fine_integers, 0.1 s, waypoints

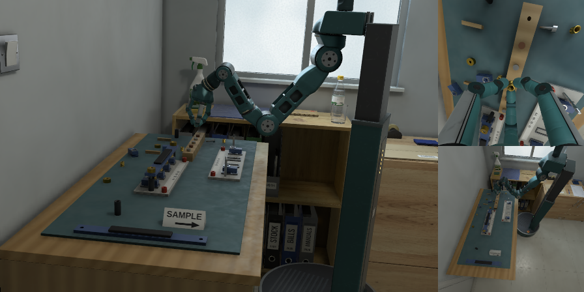R 534 192 972, 18 4 -98, -98 -4 -18, 12, tips 0 -14 152, 12 7 153, -13 7 152. Base. Camera -362 1843 1409, 42 -87 -27, -90 -44 5
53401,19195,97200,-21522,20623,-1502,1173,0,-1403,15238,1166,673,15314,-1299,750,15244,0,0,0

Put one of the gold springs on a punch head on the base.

43374,20426,97441,-21548,20873,-1364,0,0,-1012,15139,601,393,15063,-819,462,15040,2,0,-4
